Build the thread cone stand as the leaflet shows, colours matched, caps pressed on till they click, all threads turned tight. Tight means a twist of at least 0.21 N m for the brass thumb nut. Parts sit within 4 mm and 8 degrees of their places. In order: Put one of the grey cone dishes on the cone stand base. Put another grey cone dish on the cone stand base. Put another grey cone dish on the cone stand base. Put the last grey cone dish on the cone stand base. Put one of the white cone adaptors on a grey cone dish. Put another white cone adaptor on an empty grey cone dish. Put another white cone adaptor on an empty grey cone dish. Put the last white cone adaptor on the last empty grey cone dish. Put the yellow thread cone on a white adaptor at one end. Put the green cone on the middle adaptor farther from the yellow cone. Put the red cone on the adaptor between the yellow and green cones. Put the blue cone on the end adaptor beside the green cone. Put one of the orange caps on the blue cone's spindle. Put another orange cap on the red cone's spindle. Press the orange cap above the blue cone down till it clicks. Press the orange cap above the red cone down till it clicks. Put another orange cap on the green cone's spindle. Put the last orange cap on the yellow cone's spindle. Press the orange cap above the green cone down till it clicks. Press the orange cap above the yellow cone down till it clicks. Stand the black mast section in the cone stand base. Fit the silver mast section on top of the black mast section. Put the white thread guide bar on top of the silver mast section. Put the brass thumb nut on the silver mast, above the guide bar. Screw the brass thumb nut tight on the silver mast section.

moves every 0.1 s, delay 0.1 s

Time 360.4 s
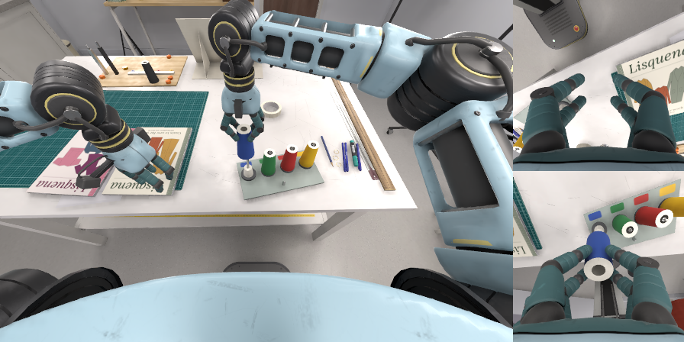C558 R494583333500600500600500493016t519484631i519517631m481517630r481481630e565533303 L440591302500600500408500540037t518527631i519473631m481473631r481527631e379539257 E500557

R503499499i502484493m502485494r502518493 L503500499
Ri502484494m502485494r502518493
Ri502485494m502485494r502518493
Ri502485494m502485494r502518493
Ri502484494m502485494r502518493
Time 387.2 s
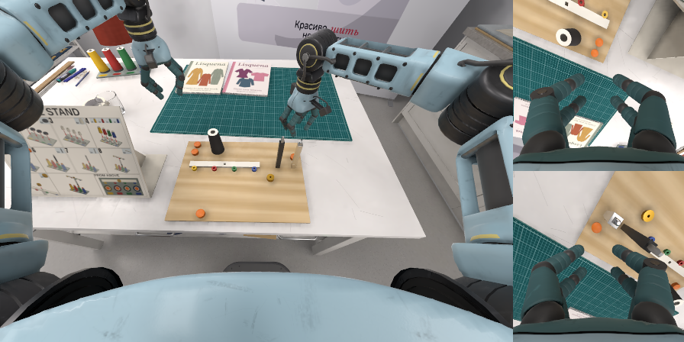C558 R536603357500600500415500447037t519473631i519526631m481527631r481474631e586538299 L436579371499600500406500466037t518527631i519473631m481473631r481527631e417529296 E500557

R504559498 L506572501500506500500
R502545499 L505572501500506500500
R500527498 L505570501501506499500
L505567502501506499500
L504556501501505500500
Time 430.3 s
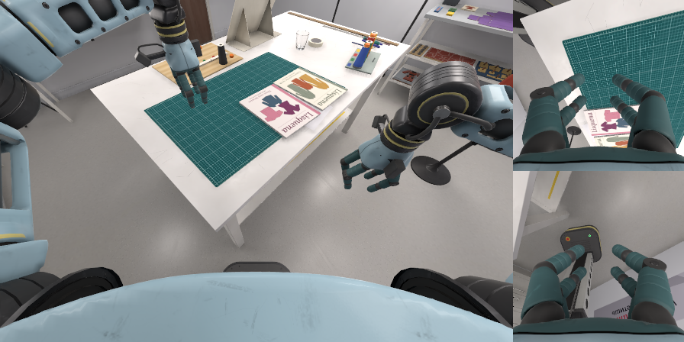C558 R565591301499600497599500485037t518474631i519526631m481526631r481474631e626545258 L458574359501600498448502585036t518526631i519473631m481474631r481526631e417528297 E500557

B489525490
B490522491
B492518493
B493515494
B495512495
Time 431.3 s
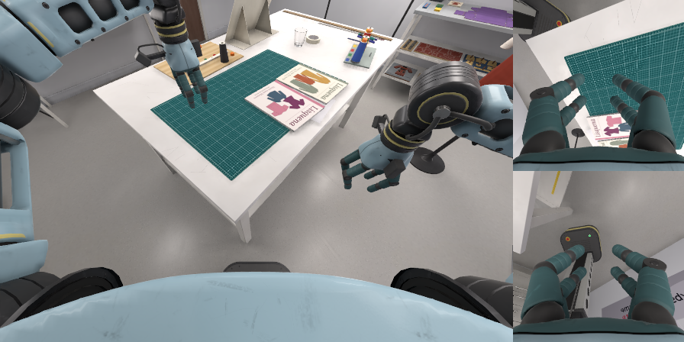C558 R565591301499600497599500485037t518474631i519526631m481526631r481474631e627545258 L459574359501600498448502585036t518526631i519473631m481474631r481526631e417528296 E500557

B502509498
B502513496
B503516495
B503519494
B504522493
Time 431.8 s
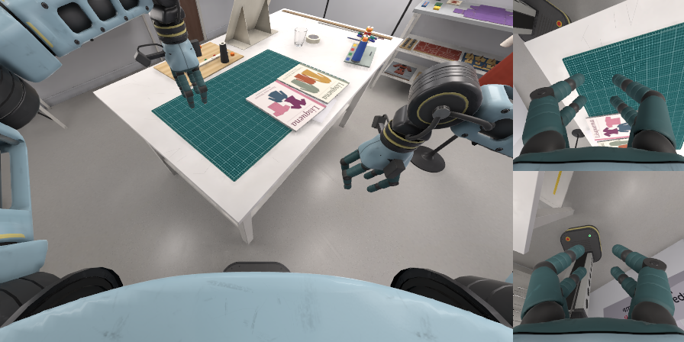C558 R564591301499600497599500485037t518474631i519526631m481526631r481474631e626545258 L458574359501600498448502585036t518526631i519473631m481474631r481526631e416528296 E500557

B505525492
B505529492
B506532491
B506535489
B507538488
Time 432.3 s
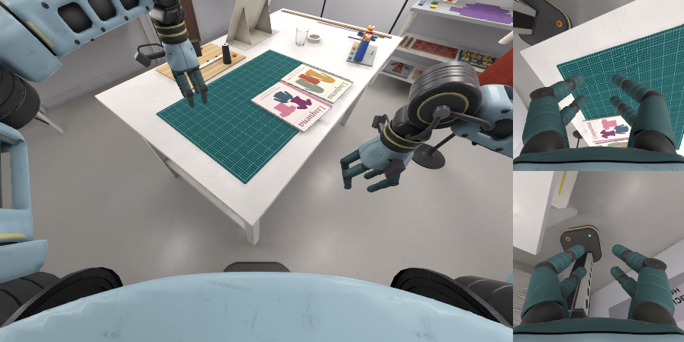C558 R564591301499600497599500485037t518474631i519526631m481526631r481474631e626545258 L458573359500600498448502585036t518526631i519473631m481474631r481526631e416528296 E500557

B507541488
B508544487
B509547486
B510549485
B510552484
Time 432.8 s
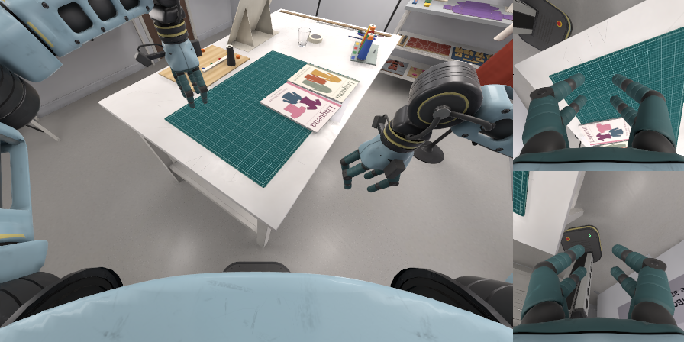C558 R564591301499600497599500485037t518474631i519526631m481526631r481474631e626545258 L458573359500600498448502585036t518526631i519473631m481474631r481526631e416528296 E500557

B510554483
B511557483
B511559483
B511561482
B512563481
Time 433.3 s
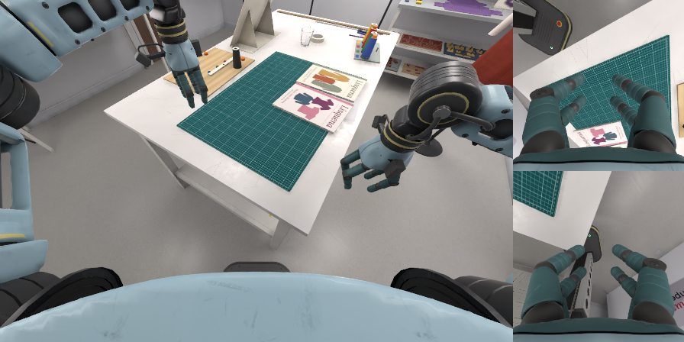C558 R564591301499600497599500485037t518474631i519526631m481526631r481474631e626545258 L458573359500600498448502585036t518526631i519473631m481474631r481526631e416528296 E500557

B513565480
B513567479
B513568479
B513570479
B514571479
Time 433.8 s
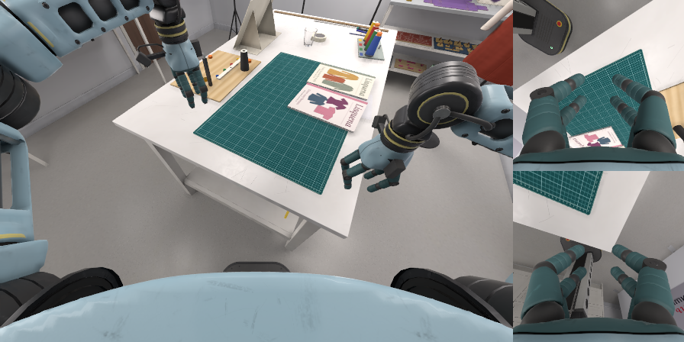C558 R565591301499600497599500485037t518474631i519526631m481526631r481474631e626545258 L458574359500600498448502585036t518526631i519473631m481474631r481526631e416528296 E500557

B514572478
B514573478
B514574477
B515575477
B515576477
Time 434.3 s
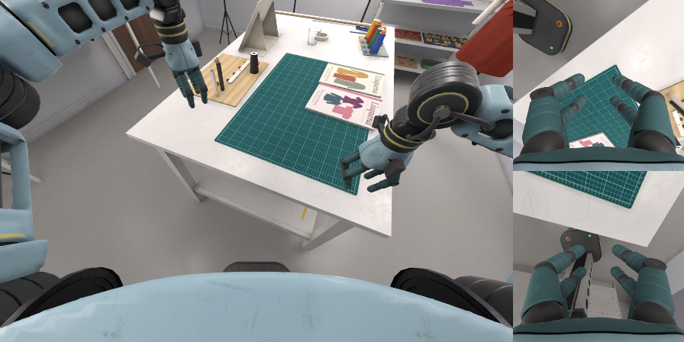C558 R565591301499600497599500485037t518474631i519526631m481526631r481474631e626545258 L458574359501600498448502585036t518526631i519473631m481474631r481526631e416528296 E500557

B515577477
B515577477
B515577477
B515576477
B515576476
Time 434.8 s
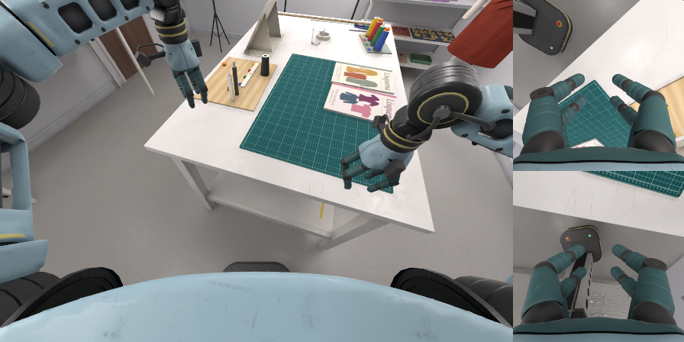C558 R565591301499600497599500485037t518474631i519526631m481526631r481474631e626545258 L458574359501600498448502585036t518526631i519473631m481474631r481526631e417528296 E500557

B515576477
B515576477
B515576477
B515575477
B514574478
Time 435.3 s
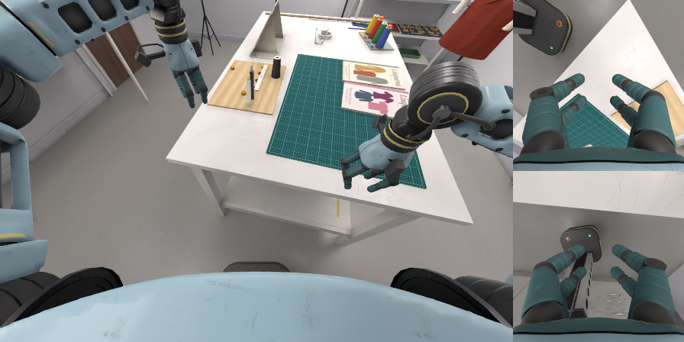C558 R565591301499600497599500485037t518474631i519526631m481526631r481474631e623545258 L458574359501600498448502585036t518526631i519473631m481474631r481526631e413528298 E500557

B514572478
B514571478
B514570479
B513569479
B513567480
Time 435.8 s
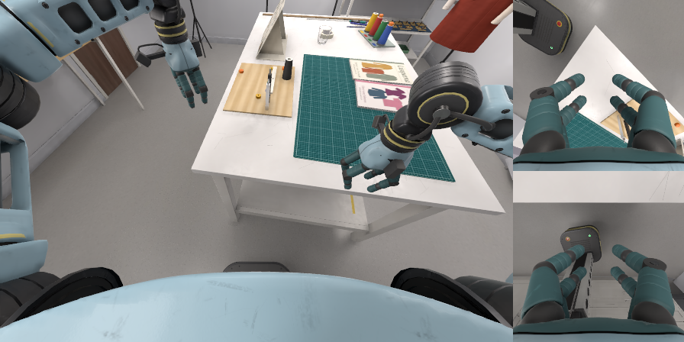C558 R565591301499600497599500485037t518474631i519526631m481526631r481474631e626545258 L458573359501600498448502585036t518526631i519473631m481474631r481526631e416528296 E500557

B512565480
B512564481
B512562481
B511559482
B511557483
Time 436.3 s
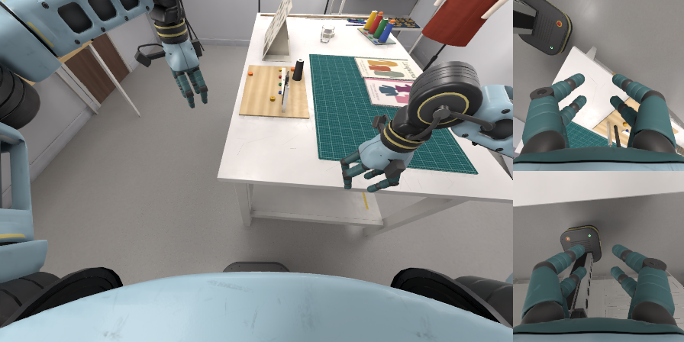C558 R565591301499600497599500485037t518474631i519526631m481526631r481474631e626545258 L458573359501600498448502585036t518526631i519473631m481474631r481526631e416528296 E500557

B510555483
B510553484
B509550485
B509547486
B508544486
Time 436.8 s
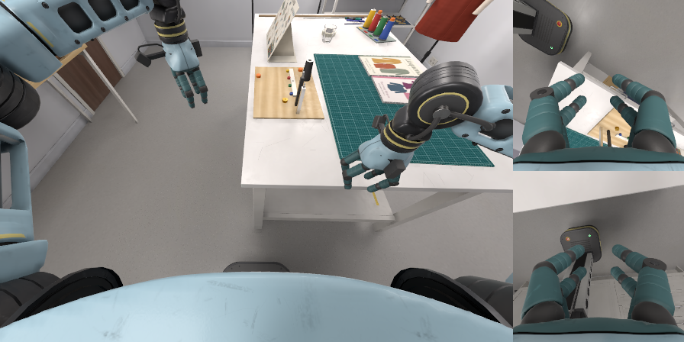C558 R565591301499600497599500485037t518474631i519526631m481526631r481474631e626545258 L458574359501600498448502585036t518526631i519473631m481474631r481526631e417528296 E500557

B508542487
B507539488
B507536490
B506532490
B505529491
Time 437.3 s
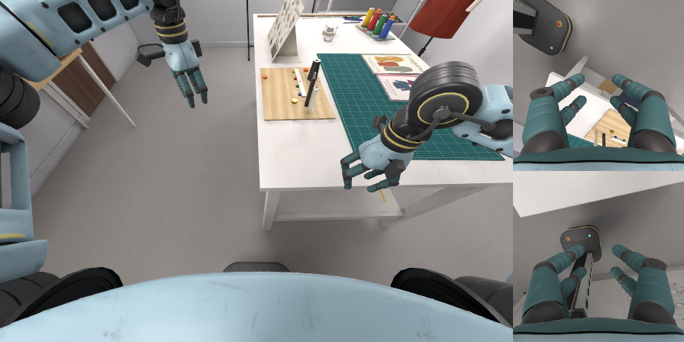C558 R565591301499600497599500485037t518474631i519526631m481526631r481474631e627545258 L459574359501600498448502585036t518526631i519473631m481474631r481526631e417528296 E500557

B505526492
B504523493
B504520494
B503517495
B502513496
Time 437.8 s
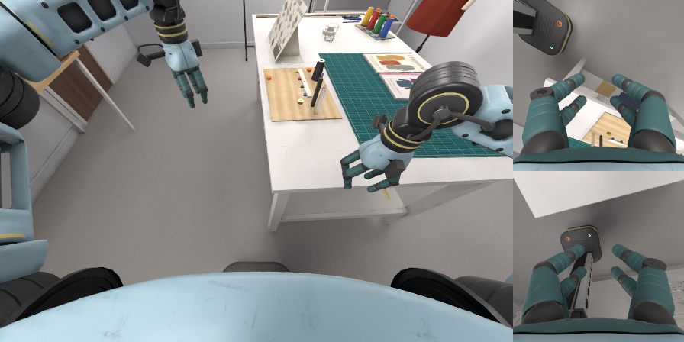C558 R565591301499600497599500485037t518474631i519526631m481526631r481474631e627545258 L458574359501600498448502585036t518526631i519473631m481474631r481526631e417528296 E500557

B501510497
B501506498
hold
B501502499
B503505496
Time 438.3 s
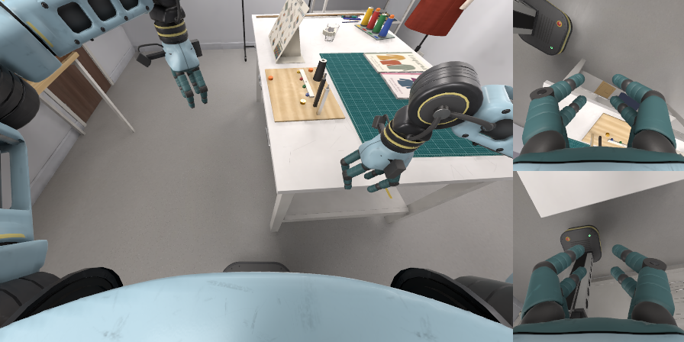C558 R565591301499600497599500485037t518474631i519526631m481526631r481474631e627545258 L459574359501600498448502585036t518526631i519473631m481474631r481526631e417528296 E500557

B506508492
B509512488
B511516485
B513520481
B516523477
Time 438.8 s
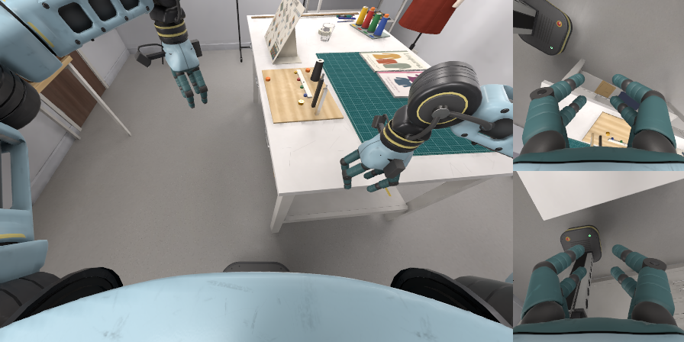C558 R564591302499600497599500485037t518474631i519526631m481526631r481474631e626545258 L458574359500600498448502585036t518526631i519473631m481474631r481526631e416528297 E500557

B519527474
B521530471
B524533468
B526536465
B528539462
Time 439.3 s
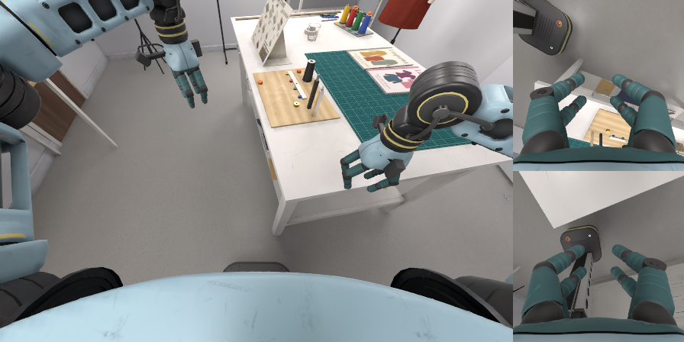C558 R564591302499600497599500485037t518474631i519526631m481526631r481474631e626545258 L458573359500600498448502585036t518526631i519473631m481474631r481526631e416528297 E500557

B530541459
B533544456
B535547453
B537549451
B538551449
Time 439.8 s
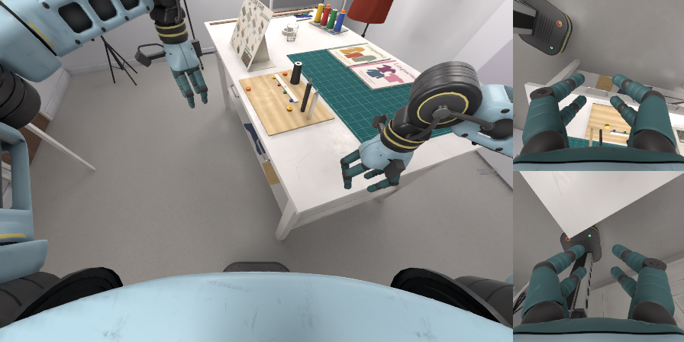C558 R565591302499600497599500485037t518474631i519526631m481526631r481474631e626545258 L458573359500600498448502585036t518526631i519473631m481474631r481526631e416528297 E500557

B540553447
B541555445
B542557444
B543558442
B545559441
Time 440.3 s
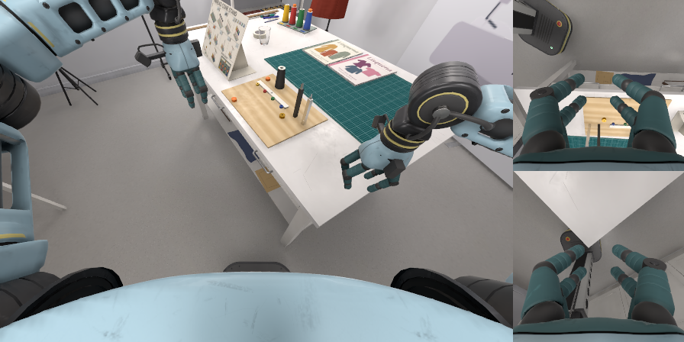C558 R565591302499600497599500485037t518474631i519526631m481526631r481474631e626545258 L458573359500600498448502585036t518526631i519473631m481474631r481526631e416528297 E500557

B546560440
B546561440
B546561439
B547561438
B547561438
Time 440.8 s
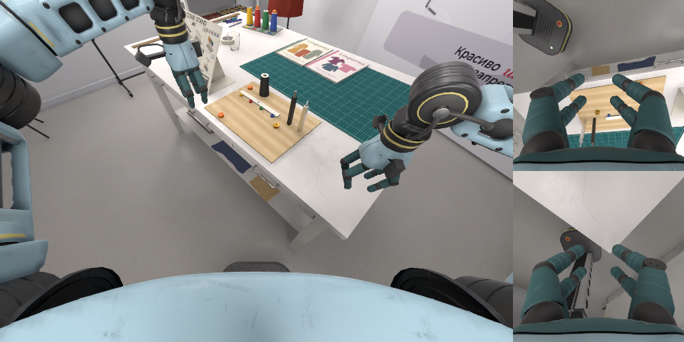C558 R565591302499600497599500485037t518474631i519526631m481526631r481474631e626545258 L458574359501600498448502585036t518526631i519473631m481474631r481526631e417528296 E500557

B546561439
B546561439
B546560439
B545560440
B544559442
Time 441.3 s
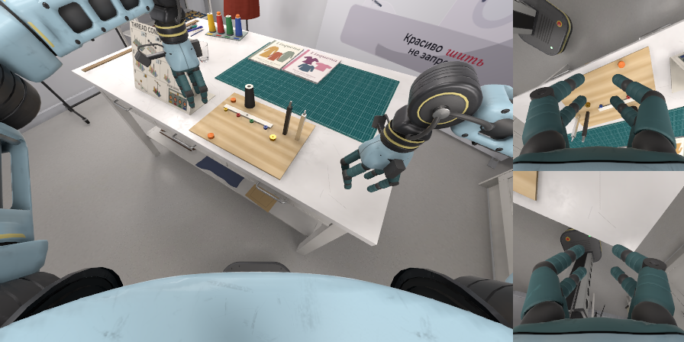C558 R565591302499600497599500485037t518474631i519526631m481526631r481474631e626545258 L458574359501600498448502585036t518526631i519473631m481474631r481526631e417528297 E500557

B543558443
B542556444
B541554445
B540552447
B538551450
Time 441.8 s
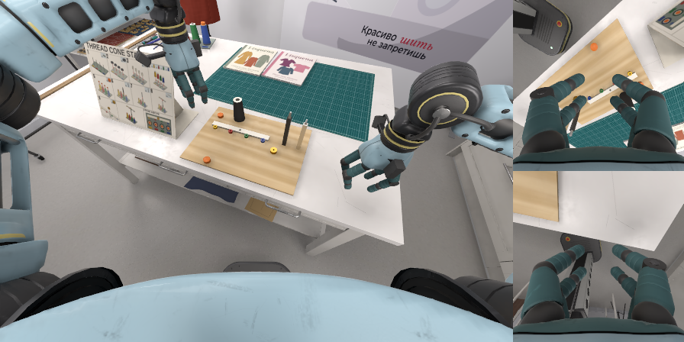C558 R565591301499600497599500485037t518474631i519526631m481526631r481474631e627545258 L459574359501600498448502585036t518526631i519473631m481474631r481526631e417528296 E500557

B536549452
B534546454
B532543457
B530541460
B528538462
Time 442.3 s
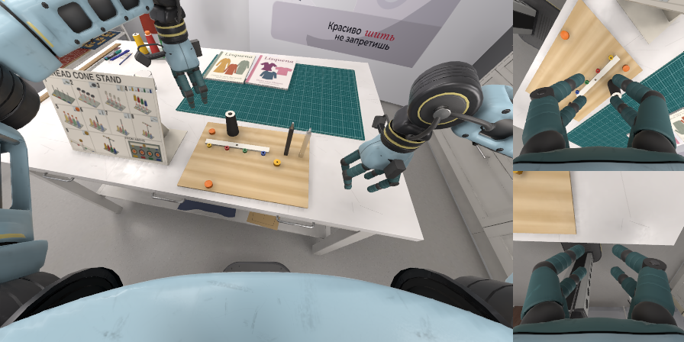C558 R565591301499600497599500485037t518474631i519526631m481526631r481474631e627545258 L459574359501600498448502585036t518526631i519473631m481474631r481526631e417528296 E500557

B525535465
B523532468
B520529472
B518526475
B515522479
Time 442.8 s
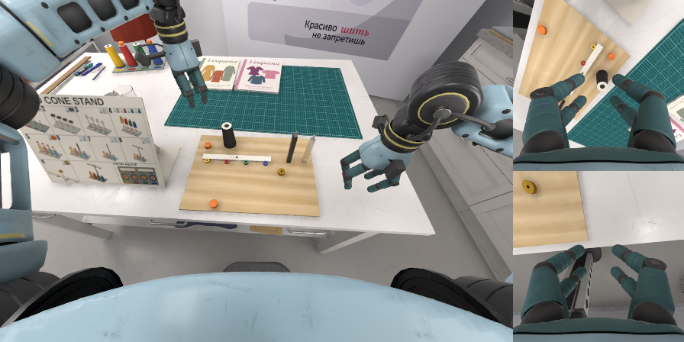C558 R565591301499600497599500485037t518474631i519526631m481526631r481474631e627545258 L459574359501600498448502585036t518526631i519473631m481474631r481526631e417528296 E500557

B513519482
B511515485
B508511489
B505507493
hold
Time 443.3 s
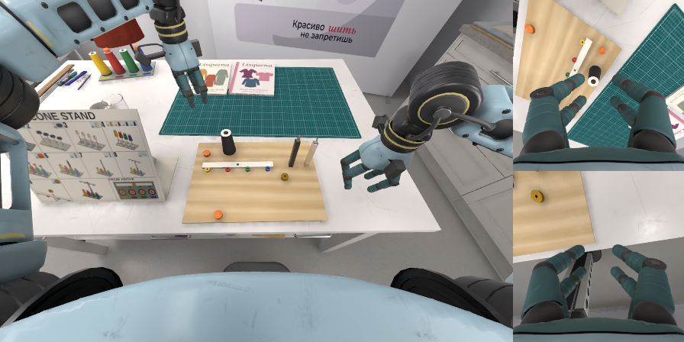C558 R565591301499600497599500485037t518474631i519526631m481526631r481474631e627545257 L459574359501600498448502585036t518526631i519473631m481474631r481526631e417528296 E500557

hold
hold
hold
hold
hold
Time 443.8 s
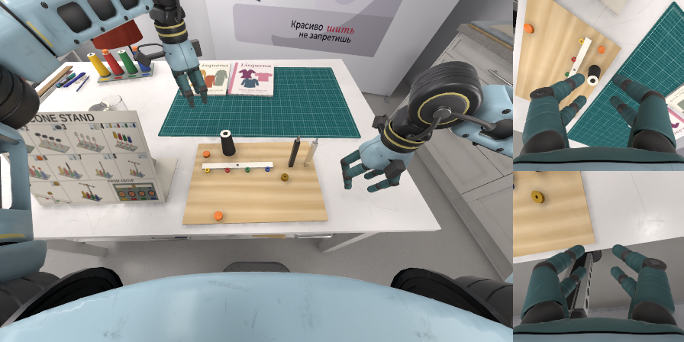C558 R565591301499600497599500485037t518474631i519526631m481526631r481474631e626545258 L458573359500600498448502585036t518526631i519473631m481474631r481526631e416528296 E500557

hold
hold
L499512498
L498528499
L497548499501499500500
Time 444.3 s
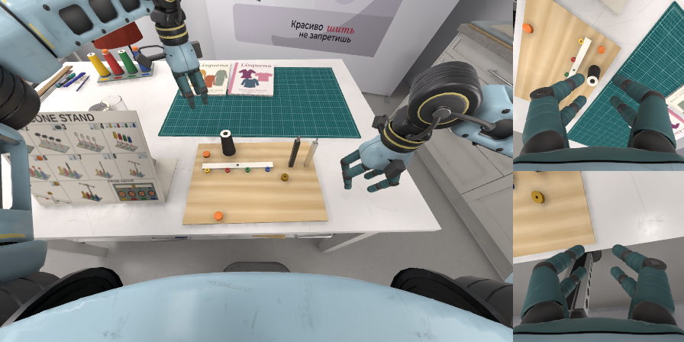C558 R565591301499600497599500485037t518474631i519526631m481526631r481474631e626545258 L458577359500600498447502585036t518526631i519473631m481474631r481526631e415530297 E500557

L496562499
L495571498501499500500
L496574498501499500500
L496574498502499500500
L496571498
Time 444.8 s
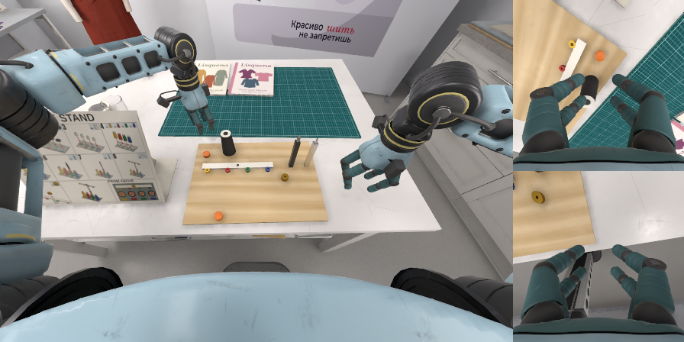C558 R565591301499600497599500485037t518474631i519526631m481526631r481474631e626545258 L457603359500600498446501584036t518526631i519473631m481474631r481526631e413539297 E500557

L496560498
L497545498501499500500
L498526499
L499512499
L500503499501500500500
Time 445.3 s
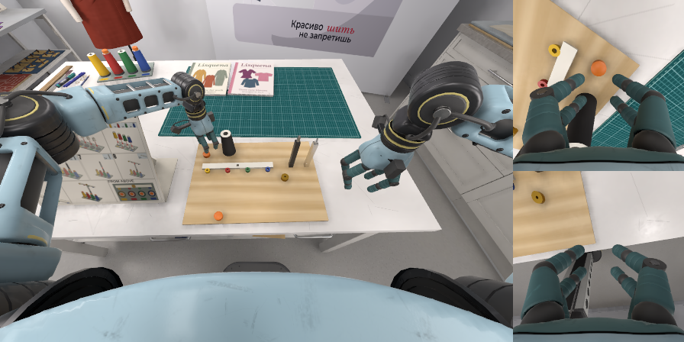C558 R565591301499600497599500485037t518474631i519526631m481526631r481474631e626545258 L456624359500600500445500584036t518526631i519473631m481474631r481526631e413549298 E500557

hold
hold
L499499499
L499503499
L498510499
L499518498
